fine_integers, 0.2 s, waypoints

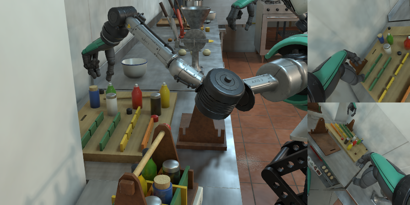R 385 -148 311, 5 5 -100, 63 77 7, 40, tips 15 19 124, 24 74 125, 6 75 125, -10 40 67, -21 39 60. L 553 483 246, 7 -4 -100, -100 -4 -7, 34, tips 15 -22 124, 24 -71 125, 6 -71 125, -10 -41 66, -21 -39 59. Base. Camera -195 1192 549, 57 -74 -36, -80 -60 -3
38526,-14825,31113,10423,29320,1047,3985,1512,1935,12393,2356,7388,12507,618,7453,12482,-1006,4029,6655,-2097,3913,6009,55258,48297,24593,-22444,21634,-1254,3395,1500,-2200,12409,2395,-7086,12507,633,-7106,12498,-982,-4051,6603,-2139,-3912,5935,0,0,0

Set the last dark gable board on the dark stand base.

38547,-14841,31104,10422,29335,1051,4017,1523,1915,12394,2355,7404,12509,616,7469,12487,-1020,4060,6577,-2109,3885,5960,59685,51263,24351,-24120,19342,-907,3457,1512,-2180,12492,2398,-7091,12504,632,-7112,12494,-991,-3989,6540,-2067,-3915,5884,2,-1,0
